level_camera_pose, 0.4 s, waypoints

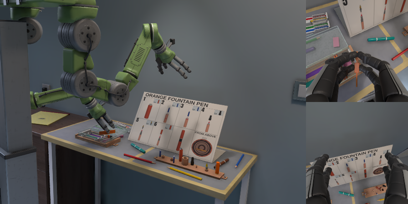R 113 201 1487, 49 70 51, 71 1 -70, 126, tips 18 -74 147, 18 74 147, -18 74 147, -18 -74 147. L -201 506 1504, 52 82 23, 46 -4 -89, 0, tips 18 7 146, 18 -6 146, -18 -12 147, -18 12 147. Base. Camera 598, 1 23 97, 100 -4 0
R528550622549570551571501430126t500500500i500500500m500500500r500500500 L450627626552582523546496411000t500500500i500500500m500500500r500500500 B500500500

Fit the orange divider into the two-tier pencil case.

L446628634546583533562497421000t500498500i500503499m500507498r500493498
